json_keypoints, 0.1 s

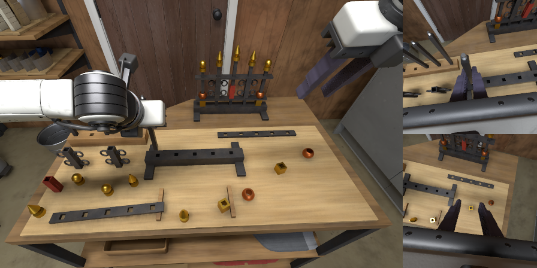R 462 -251 323, 42 3 -91, 7 -100 0, 44. L 532 116 183, 64 -1 -77, -2 -100 0, 12. Base. Head -3 46. Camera 151 -4 530, 69 -4 -72, -5 -100 0
{"right": {"points": [411.3, -254.1, 431.9, 459.6, -218.7, 323.0, 464.0, -283.0, 323.1]}, "left": {"points": [455.3, 117.6, 275.1, 531.9, 100.6, 182.9, 532.5, 132.2, 183.0]}, "base": [0.0, 0.0, 0.000], "head": [-0.053, 0.801]}

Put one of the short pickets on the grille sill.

{"right": {"points": [411.1, -253.8, 432.2, 459.5, -218.4, 323.4, 463.9, -282.6, 323.5]}, "left": {"points": [455.6, 118.2, 255.1, 532.5, 106.6, 163.2, 532.9, 126.6, 163.2]}, "base": [-0.2, 0.0, 0.000], "head": [-0.050, 0.801]}
